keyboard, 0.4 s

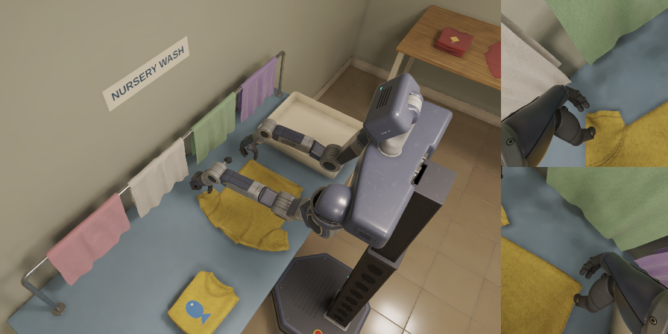R 34 1346 1114, 14 98 -10, -80 17 58, 39, tips 15 20 124, 24 74 125, 6 74 125, -10 40 66, -21 39 59. L -172 1345 918, 6 100 -4, 81 -7 -59, 39, tips 15 -20 124, 24 -74 126, 6 -74 125, -10 -40 66, -21 -39 59. Base. Camera 2218, 2 79 61, 100 -3 0

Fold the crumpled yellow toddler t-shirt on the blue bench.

R> a4 f27 L> a3 f26 w4 k1 q4 l1
